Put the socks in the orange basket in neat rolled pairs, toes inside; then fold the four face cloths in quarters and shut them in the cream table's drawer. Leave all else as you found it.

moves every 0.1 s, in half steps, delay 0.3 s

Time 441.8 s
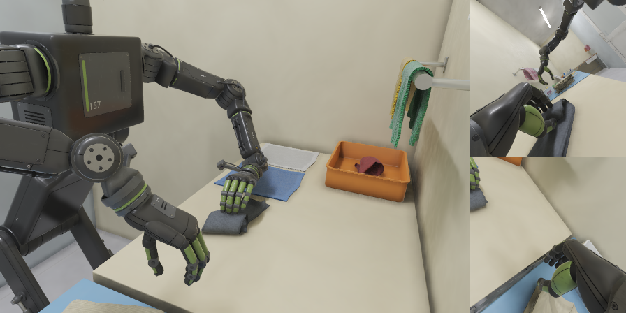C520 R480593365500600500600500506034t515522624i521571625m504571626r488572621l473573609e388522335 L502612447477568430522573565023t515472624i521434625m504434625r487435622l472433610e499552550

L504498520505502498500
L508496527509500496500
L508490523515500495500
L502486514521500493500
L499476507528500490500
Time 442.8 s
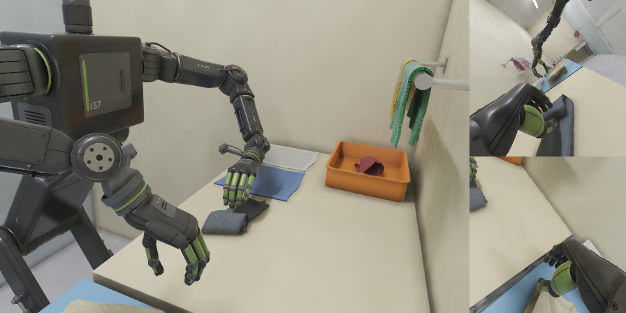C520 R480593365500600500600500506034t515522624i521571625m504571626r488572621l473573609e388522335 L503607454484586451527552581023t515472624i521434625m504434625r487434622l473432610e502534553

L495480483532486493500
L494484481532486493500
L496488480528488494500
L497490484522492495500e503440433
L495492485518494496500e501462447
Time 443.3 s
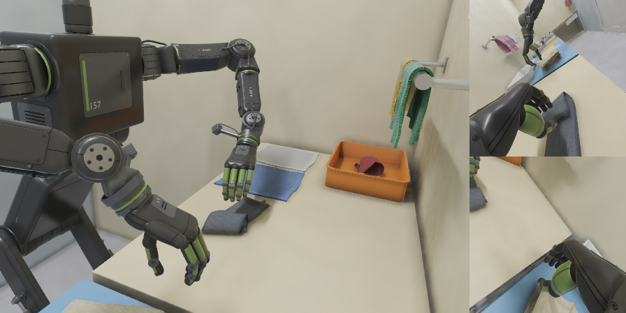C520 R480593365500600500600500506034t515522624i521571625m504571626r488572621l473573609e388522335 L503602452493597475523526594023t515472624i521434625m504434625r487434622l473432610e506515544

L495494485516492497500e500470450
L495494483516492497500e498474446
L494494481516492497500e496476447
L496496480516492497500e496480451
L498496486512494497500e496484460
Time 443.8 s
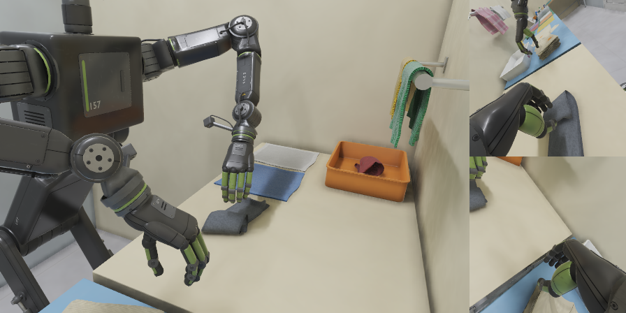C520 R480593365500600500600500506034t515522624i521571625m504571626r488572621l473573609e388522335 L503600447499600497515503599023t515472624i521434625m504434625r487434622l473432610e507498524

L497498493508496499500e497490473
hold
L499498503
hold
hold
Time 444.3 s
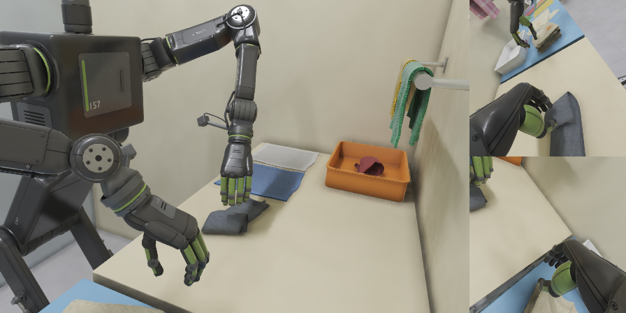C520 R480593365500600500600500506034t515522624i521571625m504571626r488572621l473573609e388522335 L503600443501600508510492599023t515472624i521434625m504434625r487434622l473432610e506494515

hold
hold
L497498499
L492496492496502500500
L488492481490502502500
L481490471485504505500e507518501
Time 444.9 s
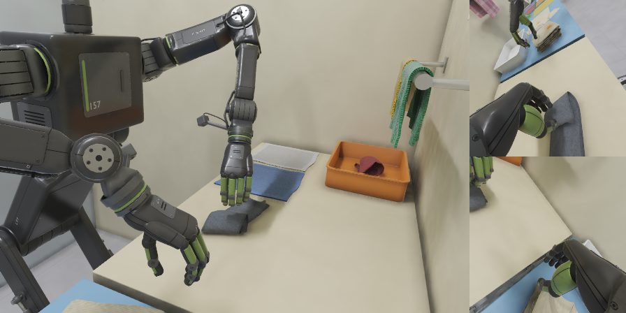C520 R480593365500600500600500506034t515522624i521571625m504571626r488572621l473573609e388522335 L503599443501600508510492599023t515472624i521434625m504434625r487434622l473432610e506494514

L477486462481504506500e509520505
L475480452476504504500e510526502
L473474444471504504500e510530502
L475470439467502504500e512534503
L483464436464498503500e512540503
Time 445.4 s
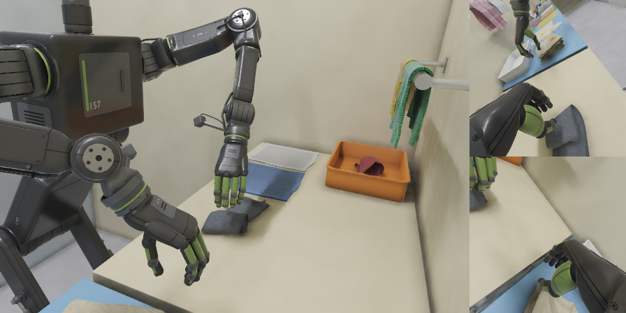C520 R480593365500600500600500506034t515522624i521571625m504571626r488572621l473573609e388522335 L498597435498600496513504599023t515472624i521434625m504434625r487434622l473432610e507496514

L491460434463492501500e513544505
L501458436464488498500e512548503
L512458442469482494500e511550504
L522462451473476492500e510552507
L530470463479472492500e508554503
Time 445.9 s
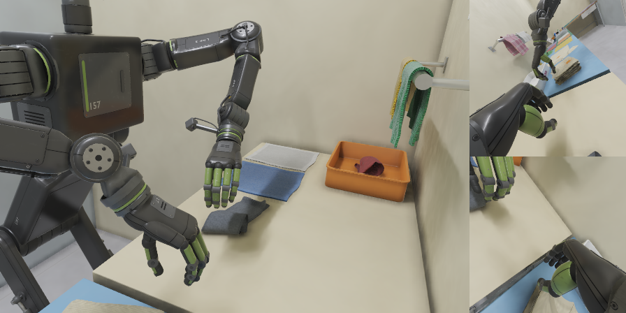C520 R480593365500600500600500506034t515522624i521571625m504571626r488572621l473573609e388522335 L494587414497593463510537592023t515472624i521434625m504434625r487434622l473432610e510507514

L539478474489470490500e507552506
L543492488498468490500e505552507
L543506503508468492500e502554505
L538518516517472495500e501556513
L530528528525478498500e499556512
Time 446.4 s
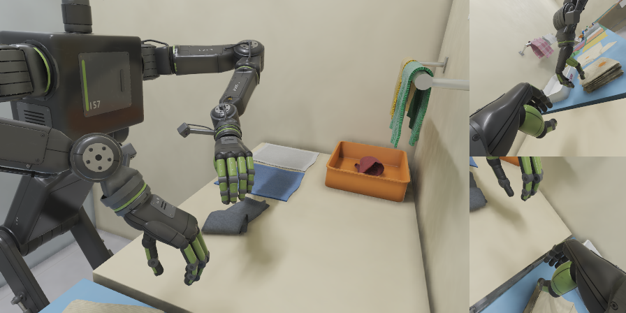C520 R480593365500600500600500506034t515522624i521571625m504571626r488572621l473573609e388522335 L504580404516586451490550586023t515472624i521434625m504434625r487434622l473432610e512520516

L519538538530484500500e497550508
L507542545537490504500e496544506
L493542549539498509500e495542509
L481540552538504512500e493542510
L472536551536510513500e493536510
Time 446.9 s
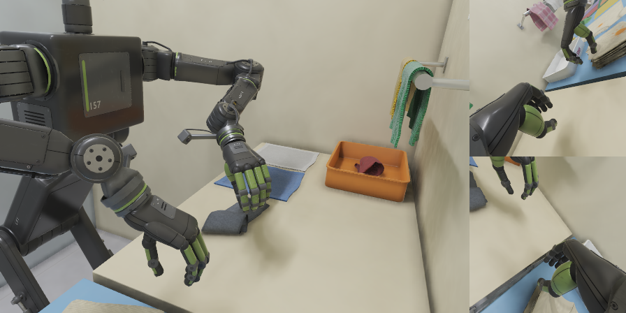C520 R480593365500600500600500506034t515522624i521571625m504571626r488572621l473573609e388522335 L511589412524594477474529592023t515472624i521434625m504434625r487434622l473432610e512534519

L467528549533516516500e493532510
L465522546530520518500e493530510
L464516542524520516500e493526505
L466510537519520514500e494520507
L470506531515518513500e494518507
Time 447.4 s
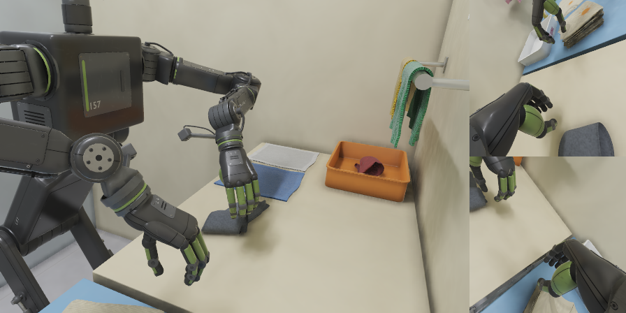C520 R480593365500600500600500506034t515522624i521571625m504571626r488572621l473573609e388522335 L504599426510599507482495598023t515472624i521434625m504434625r487434622l473432610e510544521

L475504524512514512500e496514506
L484502518508510509500e497510503
L490500511504506505500
hold
hold
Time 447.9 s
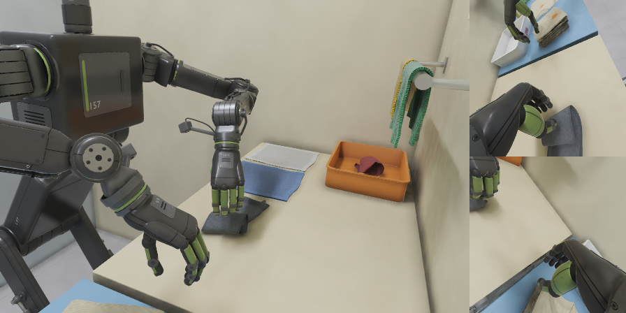C520 R480593365500600500600500506034t515522624i521571625m504571626r488572621l473573609e388522335 L496601433500598519498481598023t515472624i521434625m504434625r487434622l473432610e508548523

hold
L499508503t500509500i500491500m500491500r500491500l500491500
L499520503
L499532503m500494500
L501538502t500502500
L499542503498502501500
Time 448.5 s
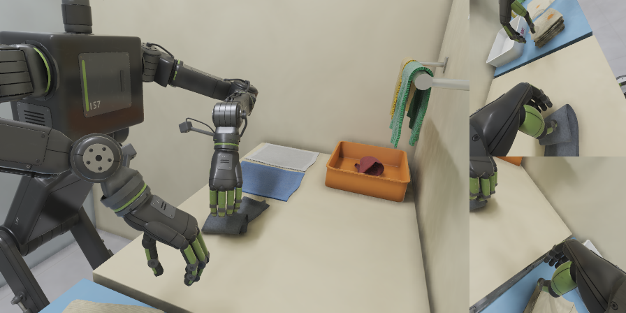C520 R480593365500600500600500506034t515522624i521571625m504571626r488572621l473573609e388522335 L496602434500598519499481598032t515477624i521429626m504429626r487429622l473427610e508548523

L499540503
L499534503
L498524501
L499514503
hold
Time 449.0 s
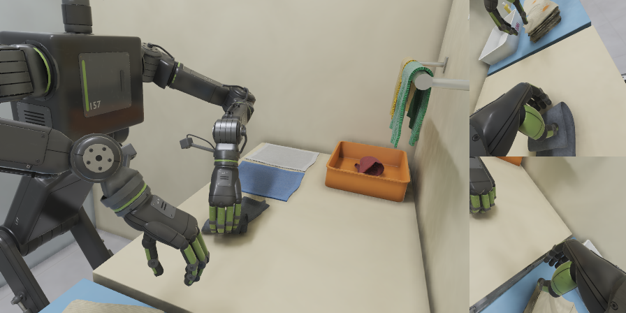C520 R480593365500600500600500506034t515522624i521571625m504571626r488572621l473573609e388522335 L496614434500598519500481598040t515481624i521425625m504426626r487425622l473423610e506555523

hold
hold
L500498509496500500500t501494500i500505500m500506500r500505500l500503500
L499496513494500501500
L500498515492500501500i500505500m500506500r500506500
L499498512489500500500t500496500i500505500m500506500r500506500l500503500
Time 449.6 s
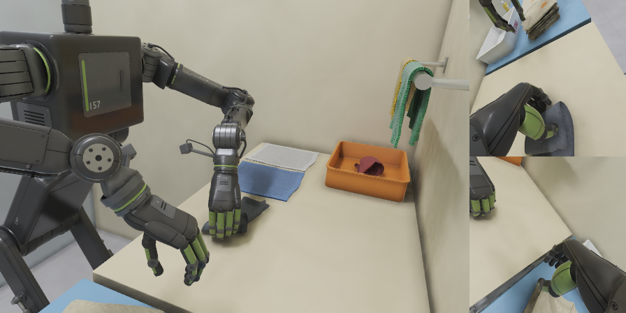C520 R480593365500600500600500506034t515522624i521571625m504571626r488572621l473573609e388522335 L496615434500598518500482598038t515480624i521427625m504427626r487427622l473424610e506555524

L499498512487500499500t500496500i500505500m500506500r500506500l500503500
L499496512487500499500t500496500i500506500m500506500r500506500l500503500
L499498512485500500500t500496500i500506500m500506500r500506500l500504500
L499498512483498501500t500496500i500506500m500506500r500506500l500505500
L499498513481498502500t500496500i500506500m500506500r500506500l500505499
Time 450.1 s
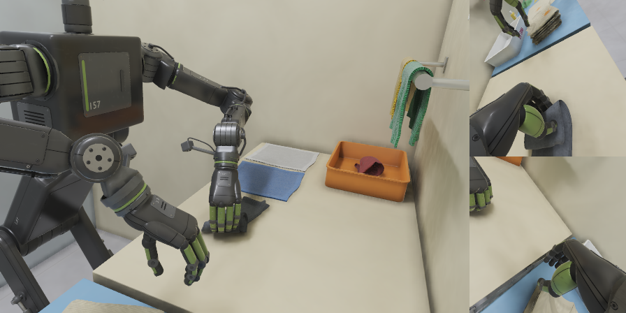C520 R480593365500600500600500506034t515522624i521571625m504571626r488572621l473573609e388522335 L496614436500600509500491600022t515473624i521435626m504438626r487437622l473429610e504556531

L499498513478500501500t500495500i500506500m500506499r500506500l500506499
L499498513476500500500t500495500i500506500m500507499r500506499l500505500
L499500513476500500500t500495500i500507499m500506499r500507499l500504500
L500500511483500501500t500494500i500507499m500506500r500506500l500505500
L499502507489500500500t500497499i500507498m500507499r500506500l500505500
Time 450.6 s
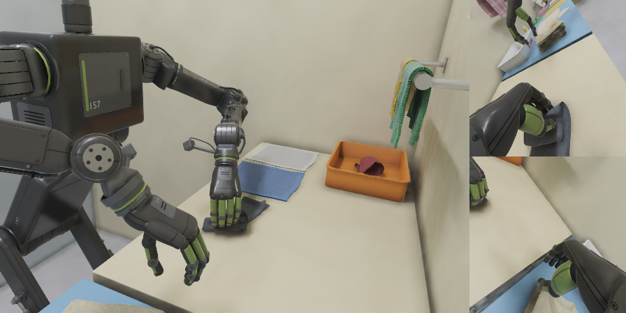C520 R480593365500600500600500506034t515522624i521571625m504571626r488572621l473573609e388522335 L496613438500600493500507600010t515469625i521443626m504445626r487445622l472436609e501557539

Lt501496499m501504498l500506500
Lt501488497i499507498m501505497r501503499l500509500
Lt502481495i498509497m501506497
Lt502477492i498512495m501507496
Lt502478493m501508496l501502500
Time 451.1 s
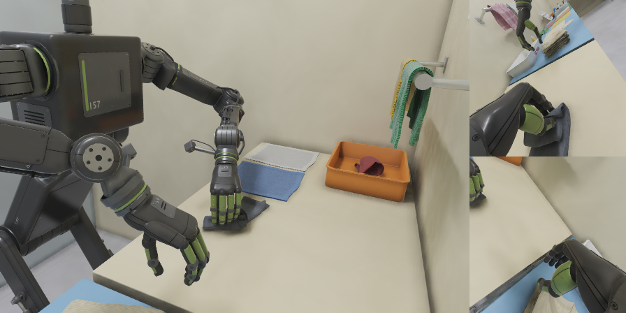C520 R480593365500600500600500506034t515522624i521571625m504571626r488572621l473573609e388522335 L496613439500598482500518598005t515469625i522447626m504449627r487452622l472445609e498558546

Li499512495
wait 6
L499500503498500501500
L500498504496502502500
L499496507492504501500
L499492512487506501500
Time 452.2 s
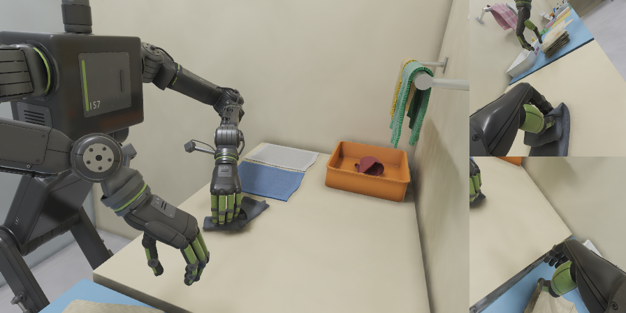C520 R480593365500600500600500506034t515522624i521571625m504571626r488572621l473573609e388522335 L496613439500598482500518598003t514466625i520447626m504448627r487452622l472451609e498558546

L498488516481508502500
L501484517477510501500
L504484518475510502500
L504484520475510502500
L509484520477510501500
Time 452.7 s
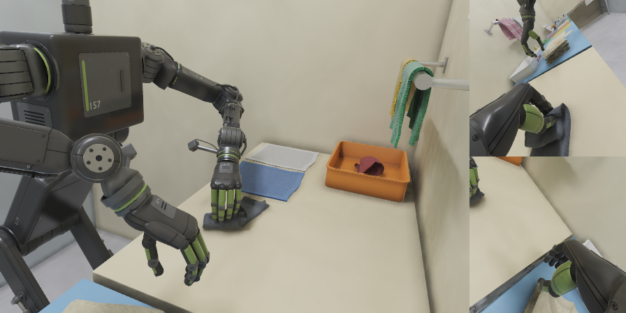C520 R480593365500600500600500506034t515522624i521571625m504571626r488572621l473573609e388522335 L496611441498595469506531595003t515466625i520447626m504448627r487452622l473451609e496555552

L510482522479514503500
L509480525480520504500
L511480526478520505500
L514484527478520505500
L515486529477520503500
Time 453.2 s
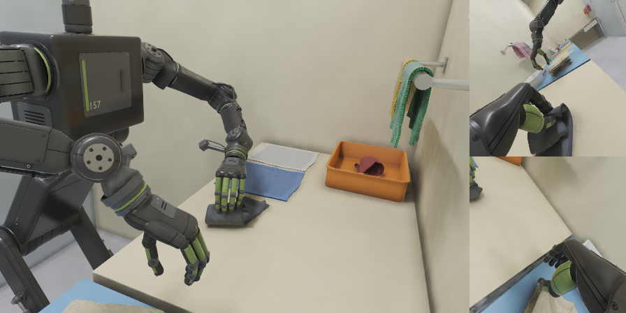C520 R480593365500600500600500506034t515522624i521571625m504571626r488572621l473573609e388522335 L498606446490587452515549586003t515465625i520447626m504448627r488452622l473451609e490558559

L515490529480518504500
L515498529483518505500
L518504531485518505500
L519508533486518504500
L519514533489518505500
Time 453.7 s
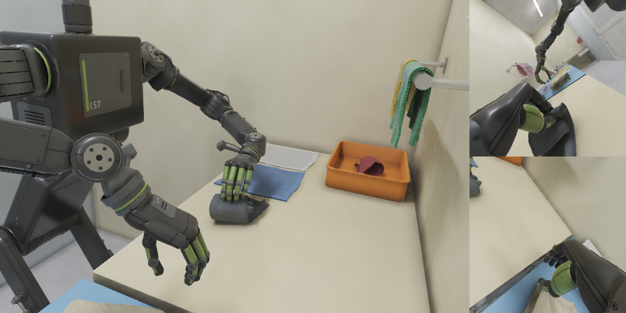C520 R480593365500600500600500506034t515522624i521571625m504571626r488572621l473573609e388522335 L502604453477576439526565572003t515465625i520447626m504448627r488452622l473451609e484565559

L517516530489518505500e504526470
L515518524493516503500e503524468
L510524518496512502500e505518472
L507522512500508500500e508508479
L503522507500506500500
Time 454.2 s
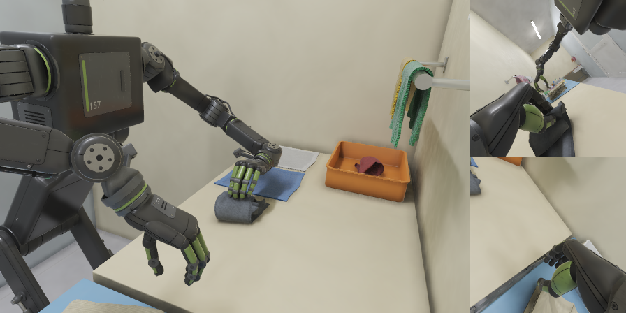C520 R480593365500600500600500506034t515522624i521571625m504571626r488572621l473573609e388522335 L506607461464568436534573559003t515465625i520447626m504448627r488452622l473451609e485571553

L502516504500506500500
L499512503
L499504503
hold
hold
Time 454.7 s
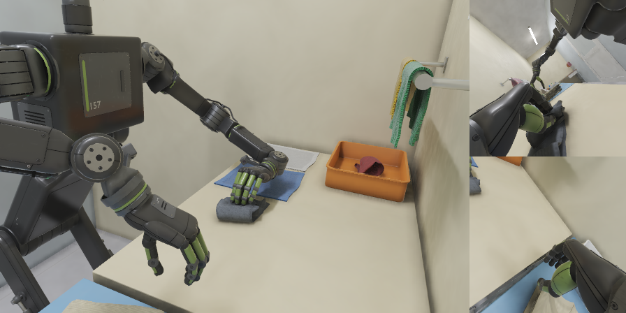C520 R480593365500600500600500506034t515522624i521571625m504571626r488572621l473573609e388522335 L508612463460567438537574557003t515465625i520446626m504448627r488452622l473451609e486573549

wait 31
L497496499
L497492499t501485495i500509497m500505497r500498500l499497500
L497490499t500496498i501499499m500495498r499489501l499490501
L497490499t500505499i501490499m500489498r500486500l500484500
L497492499t499507500i500486500m500488499l500487500
L497492499t499508500i500490499m500490500r500491499l501494499
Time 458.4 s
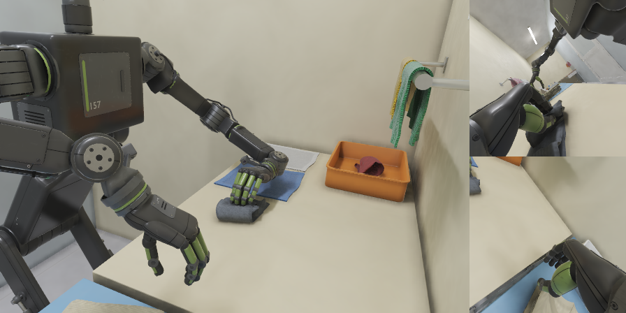C520 R480593365500600500600500506034t515522624i521571625m504571626r488572621l473573609e388522335 L507612462460568438537574557003t516465625i521446627m504447627r487451622l472449609e486573549

Lt500504500i500497499m500496500l501495500
Lt500501500r500497500
L502498505502500499500i500501500m500501500l500498500
L505498511503500497500
L511498519505500496500
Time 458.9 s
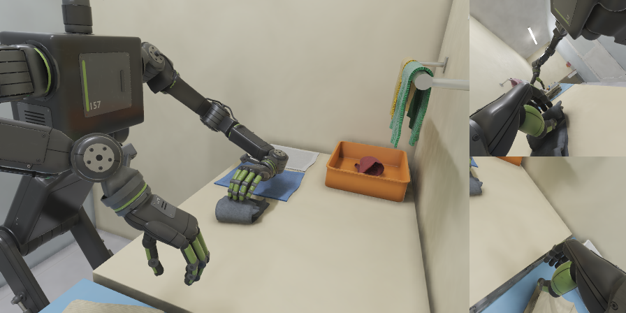C520 R480593365500600500600500506034t515522624i521571625m504571626r488572621l473573609e388522335 L507611462460568438537574557023t515472624i521433625m504433625r487435621l473434609e486572550

L512494523508500494500
L511490519516500491500
L505484511522500486500
L500474504525500482500
L496466502529500481500
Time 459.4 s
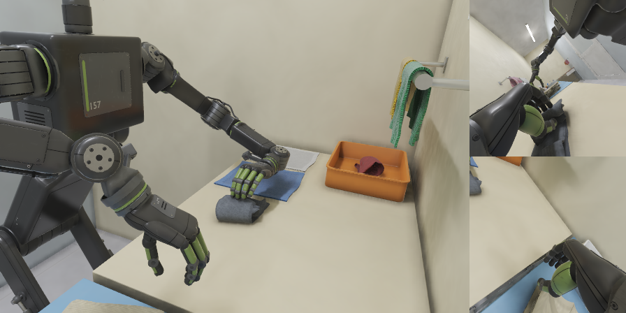C520 R480593365500600500600500506034t515522624i521571625m504571626r488572621l473573609e388522335 L510610466463573442539569561022t515472624i521434625m504434625r487434622l473433609e487569552

L496466500531498480500e518450521
L497470497531496482500
L495476493530492485500
L493480490529488485500
L494482485529486485500
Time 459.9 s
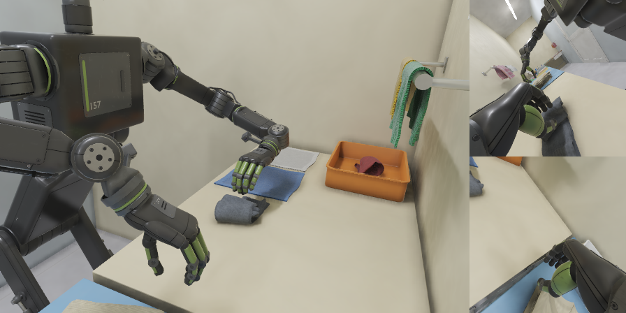C520 R480593365500600500600500506034t515522624i521571625m504571626r488572621l473573609e388522335 L511604467476590463548544576022t515472624i521434625m504434625r487434622l473432609e491558558

L493484479529484485500
L491486474529484485500
L490488472529484485500
L490490472527486486500
L491492474522488490500
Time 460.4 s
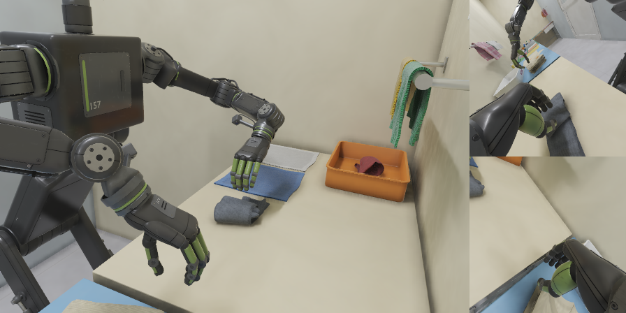C520 R480593365500600500600500506034t515522624i521571625m504571626r488572621l473573609e388522335 L510600465491598485543518588022t515472624i521434625m504434625r487434622l473432609e494552558

L494496481515492494500
L496498491508494494500
L497498497
L498498501502500499500
L498498501
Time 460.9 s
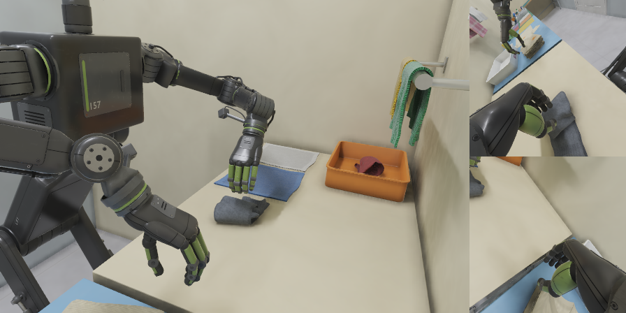C520 R480593365500600500600500506034t515522624i521571625m504571626r488572621l473573609e388522335 L509598458501600506534494594022t515472624i521434625m504434625r487434622l473432609e500549549

hold
hold
L495502493500496500500t500509500i500492500m500491500r500491500l500491500
L493508484502492499500t500512500i500489500m500488500r500489500l500488500
L488516473506488499500r500490500
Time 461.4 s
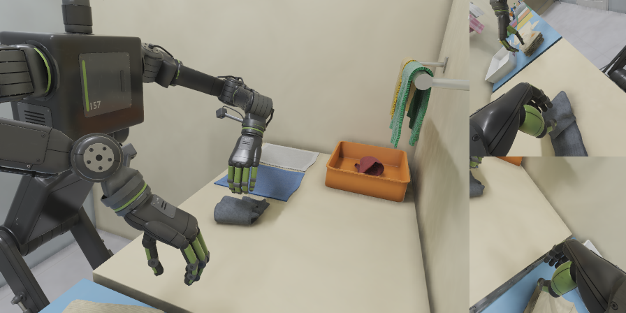C520 R480593365500600500600500506034t515522624i521571625m504571626r488572621l473573609e388522335 L509598457503600508532491594022t515472624i521434625m504434625r487434622l473432609e501549548

L487520466508484499500
L489526465507482497500
L490528472507482497500i500499500
L492530482508482499500e506510473
L495534489506484499500e504508479
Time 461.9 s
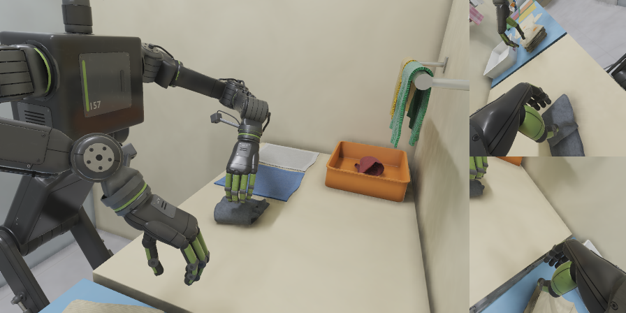C520 R480593365500600500600500506034t515522624i521571625m504571626r488572621l473573609e388522335 L506602451502599513523487597045t515483624i521423625m504423625r487422622l472421609e503552541

L498536495504490498500
L497536499
L499530503
L499520503
hold
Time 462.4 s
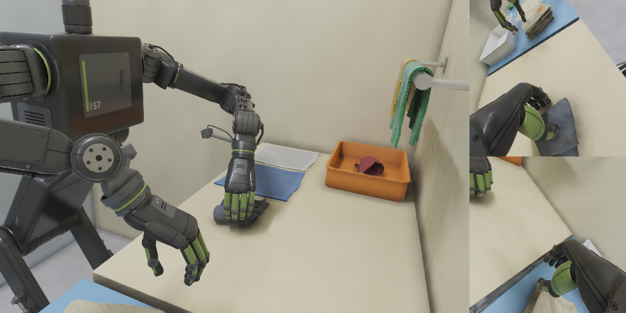C520 R480593365500600500600500506034t515522624i521571625m504571626r488572621l473573609e388522335 L505612447501598519510481598046t515484624i521423625m504422625r487422622l472421609e503556536

L499502503
hold
hold
Lt501500500
Lt501495500i500505500m500505500r500505500l500505500
L499498507496500500500
